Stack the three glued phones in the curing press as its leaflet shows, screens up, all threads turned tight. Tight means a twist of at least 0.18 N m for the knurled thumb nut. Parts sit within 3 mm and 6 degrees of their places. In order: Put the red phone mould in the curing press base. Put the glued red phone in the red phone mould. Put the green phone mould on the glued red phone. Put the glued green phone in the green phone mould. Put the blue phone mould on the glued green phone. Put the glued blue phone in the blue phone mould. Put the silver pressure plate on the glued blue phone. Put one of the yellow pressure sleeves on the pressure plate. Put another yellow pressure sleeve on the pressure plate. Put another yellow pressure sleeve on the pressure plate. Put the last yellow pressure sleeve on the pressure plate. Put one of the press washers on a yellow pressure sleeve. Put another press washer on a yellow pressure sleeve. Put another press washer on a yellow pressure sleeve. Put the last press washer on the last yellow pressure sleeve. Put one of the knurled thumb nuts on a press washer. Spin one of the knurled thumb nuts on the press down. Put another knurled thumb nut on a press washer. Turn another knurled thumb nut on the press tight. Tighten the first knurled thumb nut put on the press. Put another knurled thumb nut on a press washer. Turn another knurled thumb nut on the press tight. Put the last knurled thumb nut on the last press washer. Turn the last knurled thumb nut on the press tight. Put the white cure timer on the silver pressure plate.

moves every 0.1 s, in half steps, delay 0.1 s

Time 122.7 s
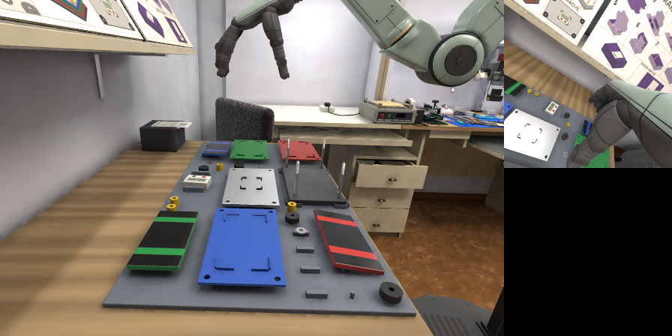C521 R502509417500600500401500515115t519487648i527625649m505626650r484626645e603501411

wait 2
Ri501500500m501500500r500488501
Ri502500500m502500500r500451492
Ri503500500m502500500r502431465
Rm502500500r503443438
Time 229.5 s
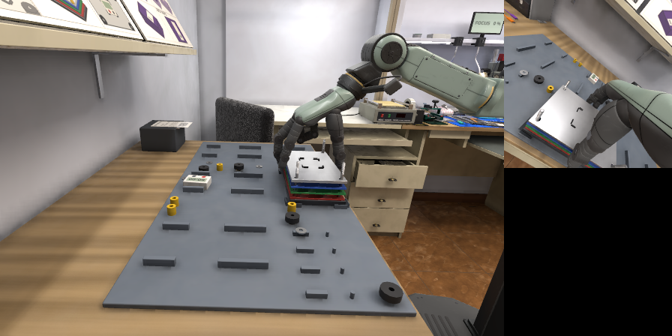C521 R536555403498600501400498500113t519489648i531621651m508623650r487551569e651519408

Rr500499506
Ri500504499r500498505
Rr500498504
hold
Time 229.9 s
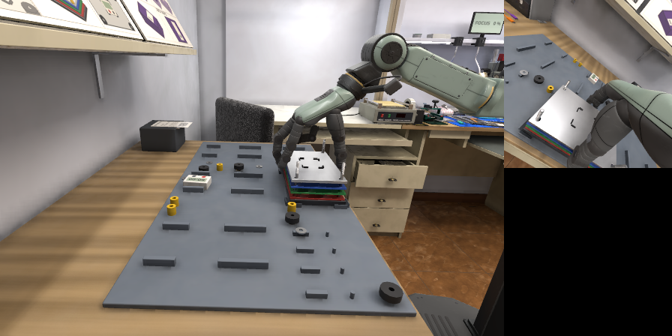C521 R536555403498600501400498500115t519488648i531621651m508625650r487550576e651519408

hold
R500490500r500500501
R500480500
R500474500
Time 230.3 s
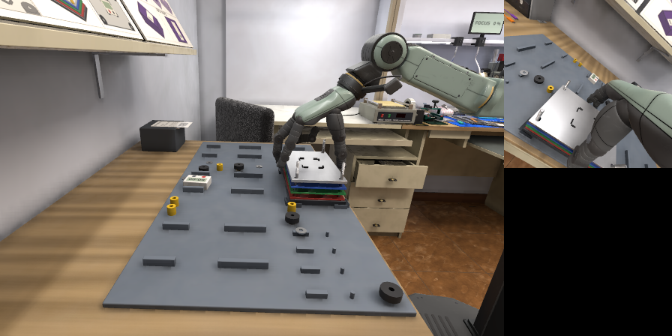C521 R536554403498600501400498500115t519488648i531624650m508625650r487548579e650519408

R499474499t500505501i500498500m500499500
R489478495t500509501i500495500m500495500
R478482491t500511501i500492500m500492500
R469488490t500511500i500491500m500490500
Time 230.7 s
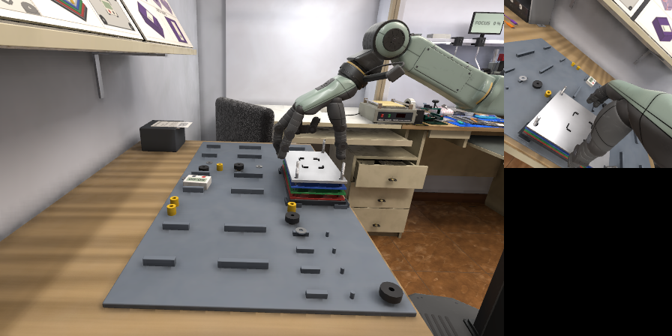C521 R535549402498600501400498500109t519493649i531621650m508623650r487548580e648519408

R461492486t500511500i500491500m500490500
R453494480499498499500t500511500i500490500m500490500
R444496478t500511500i500490500m500490500
R441500478500500500500t500511500i500490500m500489500
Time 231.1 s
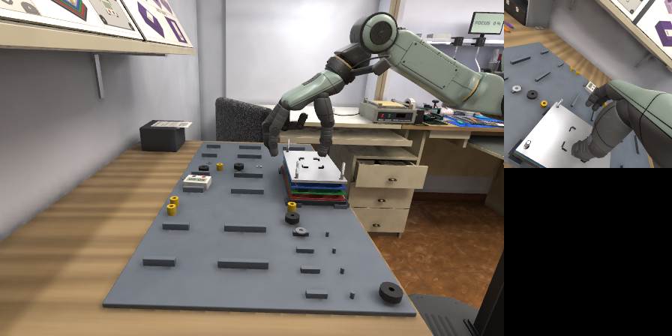C521 R527547399499600500400499500082t519508649i530608650m508610650r487548580e639518408

R441502478t500510500i500490500m500489500
R441502478t500509500i500489500m500489500
R441502478t500508500i500489500m500489500
R440506477500498500500t500508500i500489500m500489500
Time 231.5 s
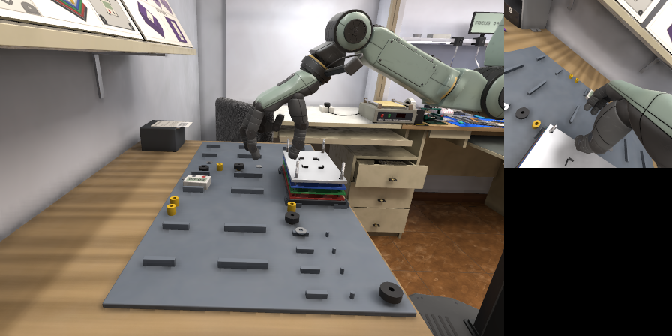C521 R515547394500600500400500500059t519519649i530596650m508597650r487548580e626515406

R440506477t500509500i500489500m500490500
R441506478t500509500i500495500m500494500
R443506476t500503500i500495500m500494500
R443506476i500499500m500499500
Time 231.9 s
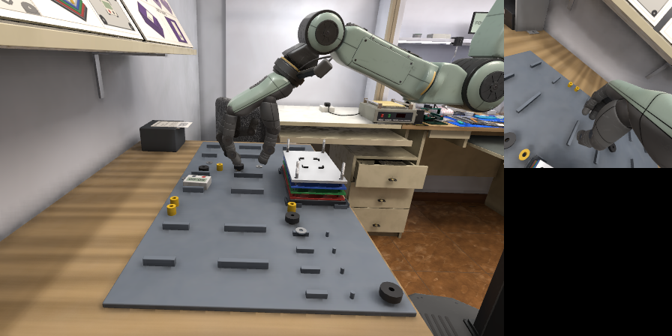C521 R500549389500600501400500499032t519531649i530582650m508583650r487548580e613511404

R441508478t501507498i500495499m500495498r500500499
R441508478t500501500i500498500m500498500r500501500
R441508478t500505499i500497499m500497499r500500499
R443510479t501512497i499494498m500494498r500500497
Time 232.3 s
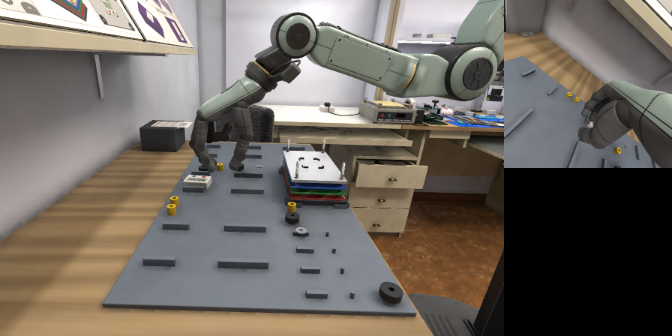C521 R487551383500600501400500499023t520536648i530578650m508578649r487548579e601506401

R446510479t500499500i500501500m501500500r500500501
R448508479499498501500
R454508482r500500502
R461508486m500501501
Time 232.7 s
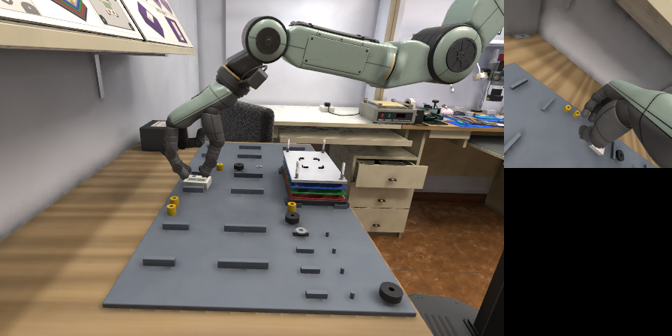C521 R475553378500600500400500498021t520537648i530577649m508577649r487549580e589498398

R469506490
R477504492
R486502495
hold
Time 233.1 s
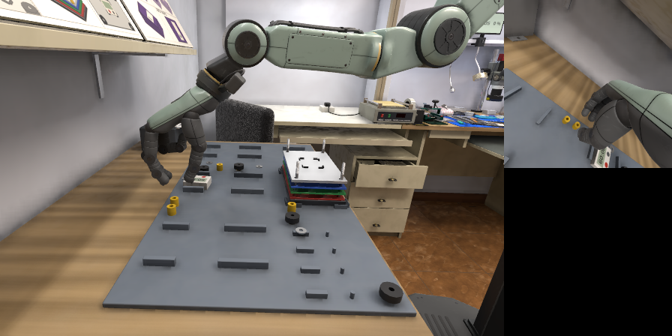C521 R468554376500600500400500498025t520534648i530578650m509578650r487549580e582491396

R499500499500500500500
hold
R500500500
R500504500
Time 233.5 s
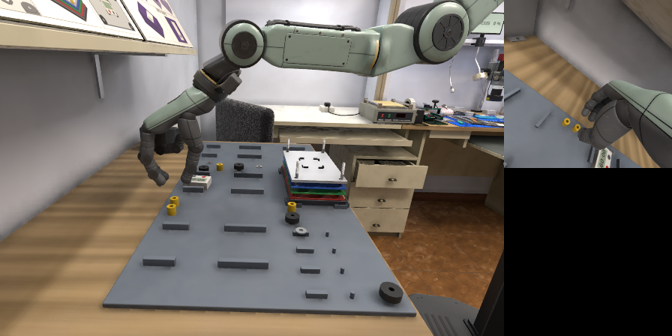C521 R467554375500600500400500498025t520534648i530578650m509578650r487549580e581490396

R499516501
R499528501
R499532501
R500530500
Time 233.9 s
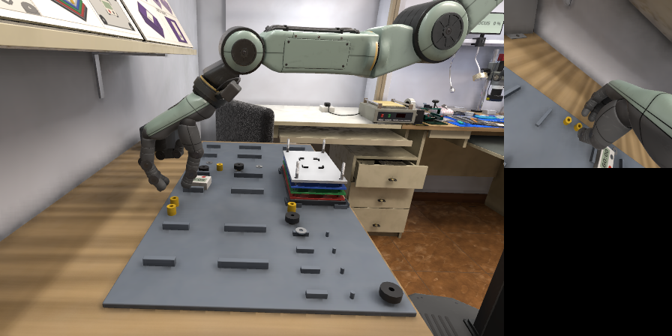C521 R467558375500600500400500498025t520534648i530578650m509578650r487549580e580490396

R501526501
R501522501
R500518500
R500514500
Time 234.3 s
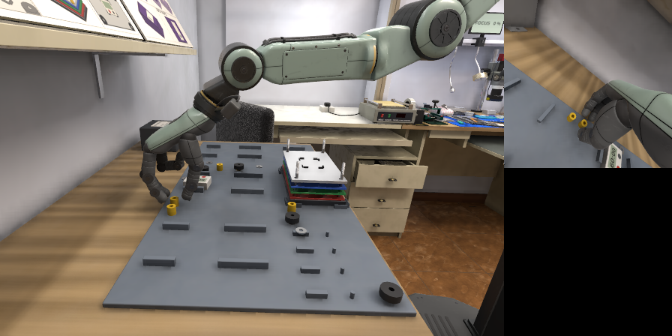C521 R467564376500600500400500498025t520534648i530578650m509578650r487549580e579488396

R501508499
hold
hold
Rt500501500i500499500m500498499
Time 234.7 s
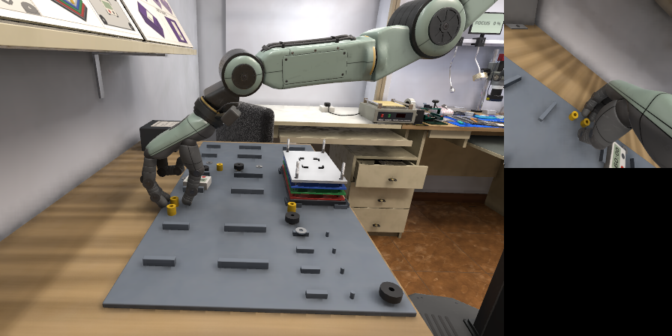C521 R467566375500600500400500498025t520534648i530578650m508578650r487549580e579488395

Rt500504500i500496500m500494499
Rm500495500
Rt500504500i500496500m500496500
Rt500503500i500496500m500496500
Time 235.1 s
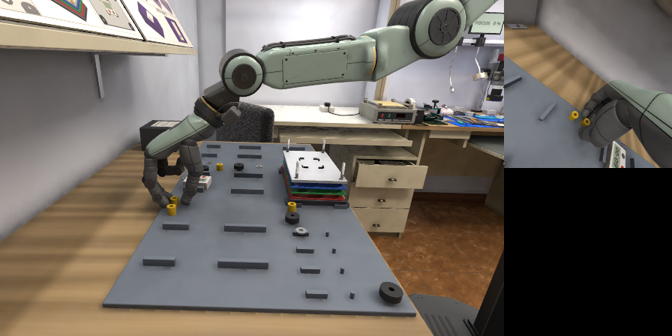C521 R467566375500600500400500498018t520537648i530575650m508573649r487549580e579488395

Rt500503500i500496500m500495500
Rt500503500i500496500m500496500
Rt500503500i500496500m500495500
Rt500504500i500496500m500495500
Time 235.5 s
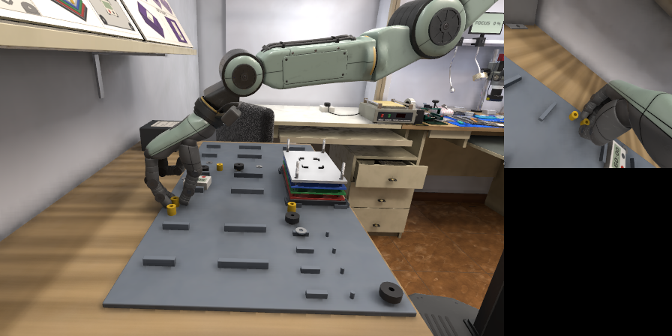C521 R467566375500600500400500498009t520541648i531570650m509568650r487549580e579488395

Rt500499500i500495500m499500500
Rt500505498i500498499m499498498r500500499
Rt501512496i499497498m499496497r500500496
hold
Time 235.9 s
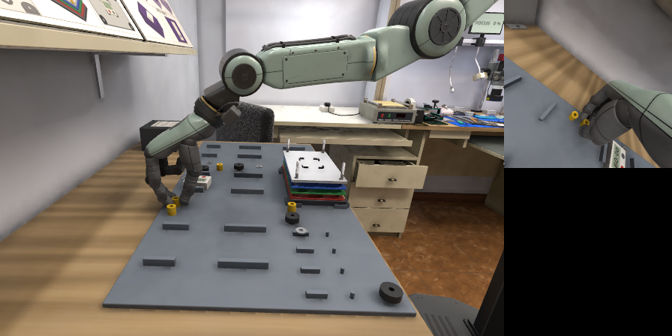C521 R467566375500600500400500498007t520541648i531568650m508566649r487549579e579488395

Rr500500496
Rt501508498i499495499r500500497
Rr500500497
Ri499495498r500501497
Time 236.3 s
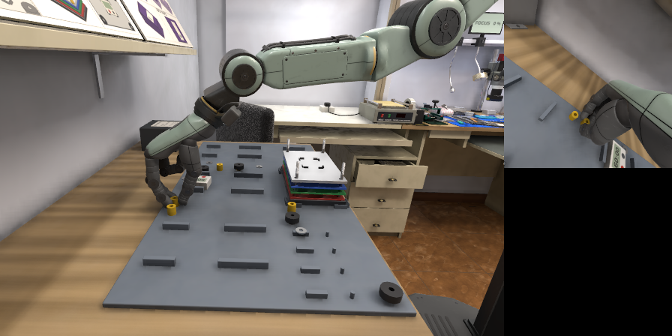C521 R467566375500600500400500498005t520543648i531569650m508566649r487549574e579488395

hold
Rr500501497
hold
Rr500501497
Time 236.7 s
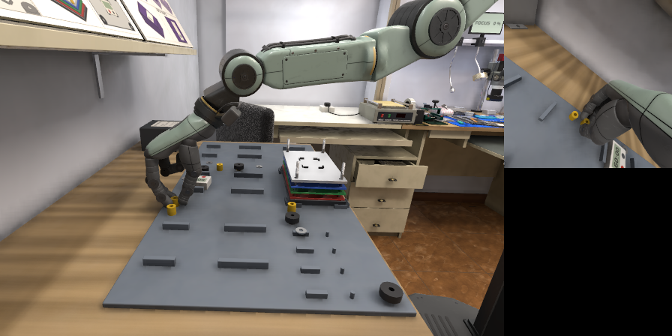C521 R467566375500600500400500498005t520543648i531568649m508566649r487550571e579488395

hold
hold
R507488504r500501499
R516478509500498500500
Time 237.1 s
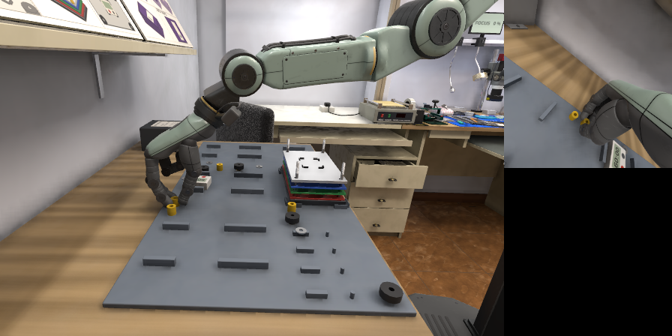C521 R467565375500600500400500498005t520543648i531568649m508566649r487551568e579488395

R532474519500496500500
R543472527500494500500t501510497i499495498m500496498
R555472532499494501500t501512496i499494498m500495498
R562472536500492500500t501513496i499493498m500494498
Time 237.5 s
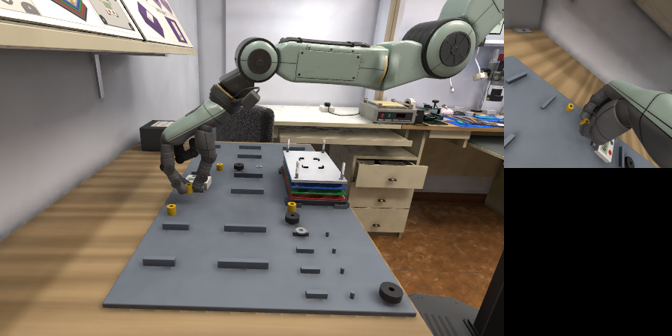C521 R473560379500600500400500495005t520543648i531568649m508566649r486552568e588496398

R571474542500490500500
R578472546500490500500
R585474550499490499500
R589474551499490499500
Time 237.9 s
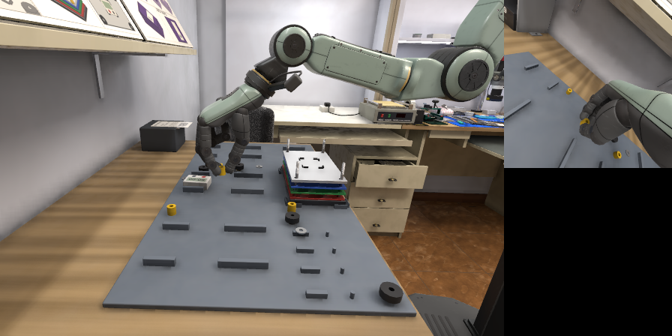C521 R490553389498600500401498488004t520544648i531568650m508566650r486552568e604507404

R591474552500488500500
R589476554501488499500
R589478554500488497500
R589480554499490499500
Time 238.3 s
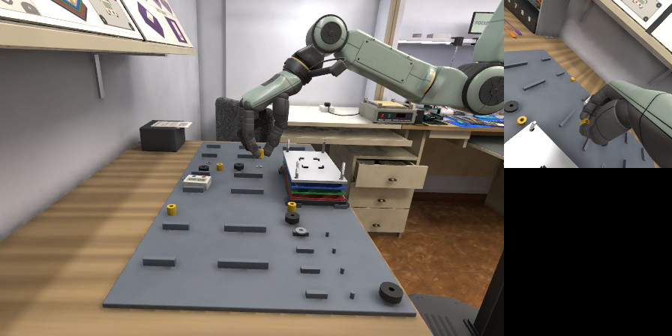C521 R510547401497600499402497479004t520544648i531568650m508566650r486552568e621514409

R589480554499490499500
R591480552499488499500
R589484551501488499500
R582488550501490499500
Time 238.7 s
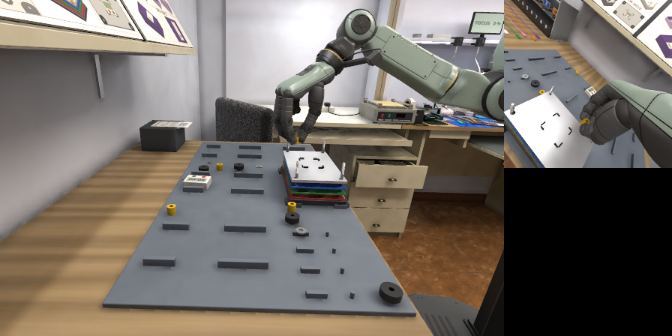C521 R528543411496600498404496472004t520544648i531568650m508566650r486552568e636518411

R572490543499490499500
R559494536499492499500
R545502528500494497500
R527508517
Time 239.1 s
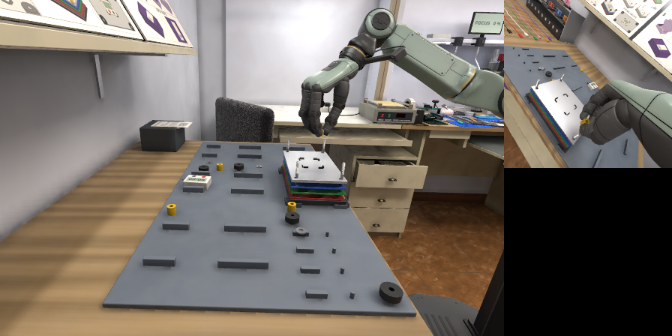C521 R545541421496600497406495465004t520544648i531568650m508566650r486552568e647519410

R514510508
R506506503
hold
hold
R499502501
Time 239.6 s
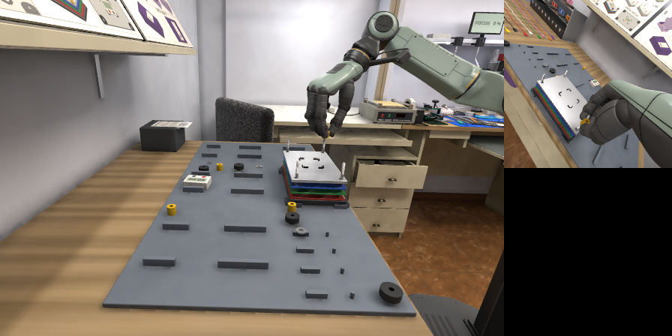C521 R548542423497600497407496464004t520544648i531568650m508566650r486552568e649519409

R497504503500498500500
R497506503
R499508501
R500510500
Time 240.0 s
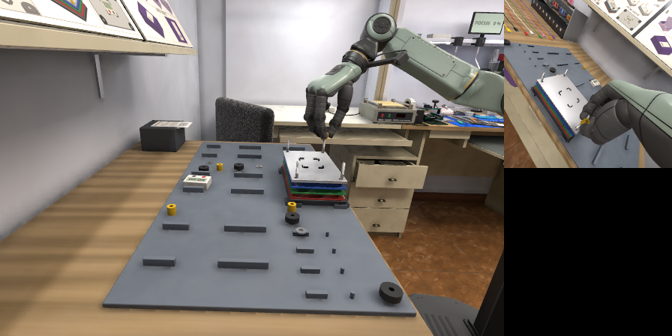C521 R548543424497600497407496463004t520544648i531568650m508566650r486552568e649519409

R501510499
R500510500
R500510500
R500510500
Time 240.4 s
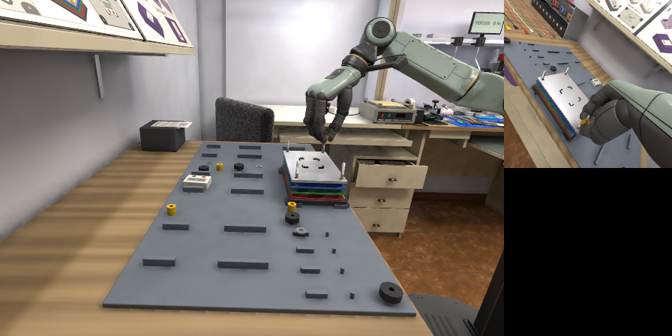C521 R548545424497600497407496464004t520544648i531568650m508566650r486552568e650519409

R500510500
R500510500
R500510500
R500510500
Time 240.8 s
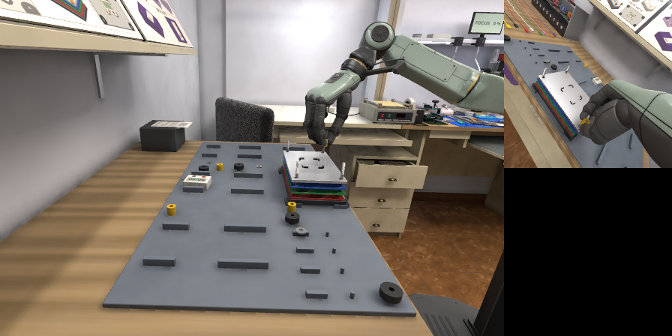C521 R548548424497600497407496464004t520544648i531568650m508566650r486552568e650519408

R500510500t502512496i498492497m500493497
R500510500
R500510500
R500510500
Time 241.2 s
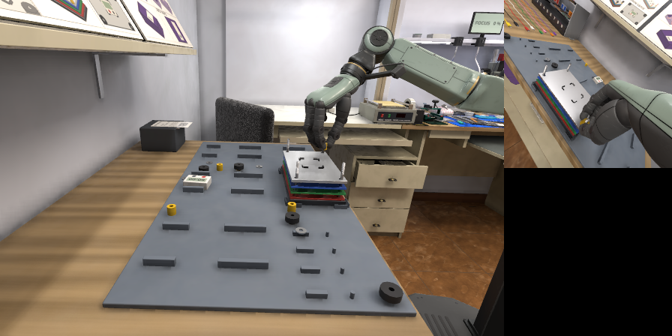C521 R548550424497600497407496464004t521543648i531568650m508565649r486552568e651519408

R500510500
R501508499
hold
hold
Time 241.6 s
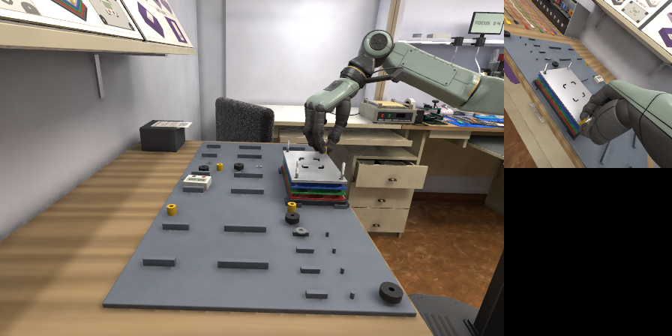C521 R548552423497600497407496464004t521543648i531568650m508565649r486552568e652519408

hold
Rt500506499i499496499m500497499
Rt500501500i500499500m500499500
Rt500499500i500501500m500501500
hold
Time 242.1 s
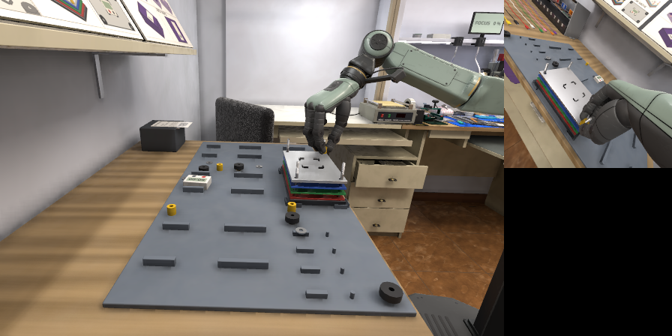C521 R548552423497600497407496464006t521542649i531569650m509565650r486552568e652519408

Rt500499499i500501499m500501499
Ri500501500m500501500
Rt500495500i500505500m500506500r500500501
Rt499494500i499508500m500512500r500498505
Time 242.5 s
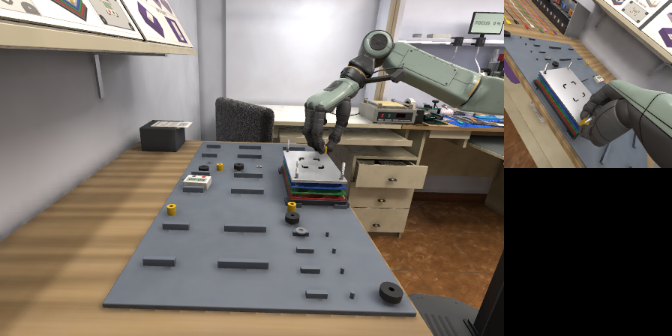C521 R548552423497600497407496464010t521541648i531571650m509567649r486552568e652519408

Rt499495501i499506500r500499506
Rt499499500i500502500m500505500r500499506
Rm500500501r500499506
Rt500501500r500498505
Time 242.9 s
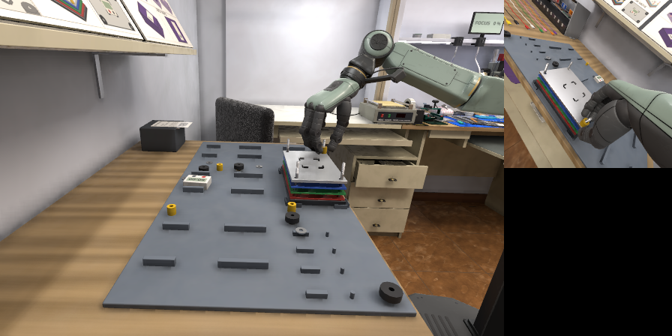C521 R548552423497600497407496464024t520535648i531577650m509578649r487550574e652519408

Rr500499504
hold
hold
R500480500
R499458501t500498500i500502500m500501499
